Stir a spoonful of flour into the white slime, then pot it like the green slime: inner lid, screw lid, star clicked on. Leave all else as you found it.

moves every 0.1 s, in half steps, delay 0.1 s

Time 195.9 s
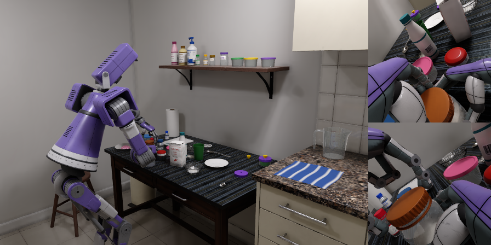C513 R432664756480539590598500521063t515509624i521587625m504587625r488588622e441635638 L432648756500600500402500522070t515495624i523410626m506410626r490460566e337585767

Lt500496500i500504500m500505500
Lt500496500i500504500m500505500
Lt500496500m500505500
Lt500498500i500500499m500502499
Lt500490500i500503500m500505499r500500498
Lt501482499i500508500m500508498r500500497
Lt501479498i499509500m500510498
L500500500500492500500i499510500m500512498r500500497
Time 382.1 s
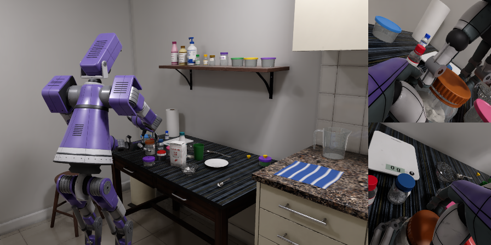C513 R433649758500600500598500522078t515500624i524593625m506594625r490540566e448597688 L433663757592539495495500400062t515490624i524414625m506412625r490457556e336617690

R500500500498444500500
R500500500500420500500
R502500500500406502500e588486458
R502502498500400502500
R500500498500400502500
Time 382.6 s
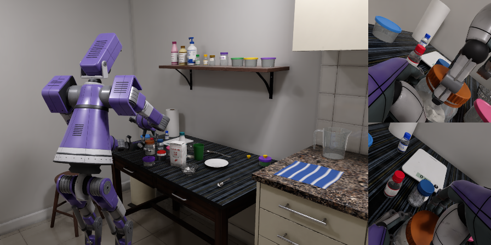C513 R433649758500600500570500572078t515500624i524593625m506594625r490540566e463596681 L433663757592539495495500400062t515490624i524414625m506412625r490457556e336617690

R500500500500402500500e566464468
R500500500500402500500
R500500500500404502500
R500500500501412504500e529450505
R502498502500422502500
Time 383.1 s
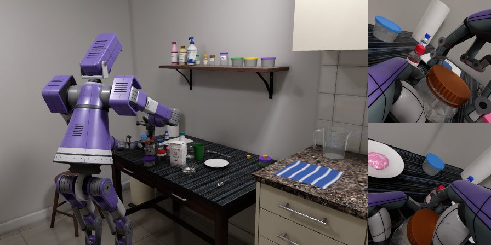C513 R433649757501600499483501599078t515500624i524593625m506594625r490540566e479587673 L433663757592539495495500400062t515490624i524414625m506412625r490457556e336617690

R505496503500428502500
R503498504498430502500
R501498504500428500500
R498500502500428500500
R498500500500434502500
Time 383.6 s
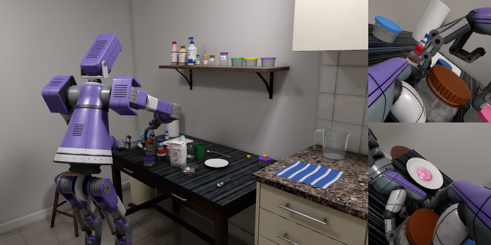C513 R433649758501600500424501565078t515500624i524593625m506594625r490540566e478580678 L433663757592539495495500400062t515490624i524414625m506412625r490457556e336617690

R498500498500446502500
R500500498500466500500
hold
hold
Rt500503500i500497500m500498500
